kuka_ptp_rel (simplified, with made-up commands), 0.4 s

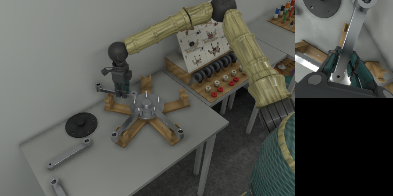R joints 149 64 25 104 -71 -75 39, 673 -530 126, 2 0 -100, -27 -96 -1, 29. Torso joints 532. Camera 502 416 1033, 4 -70 -71, -100 -1 -4

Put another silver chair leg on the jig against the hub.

PTP_REL {A1 -0.69, A2 -0.05, A3 -0.41, A4 0.18, A5 -0.37, A6 1.08, A7 0.15}
GRIP(19.5)
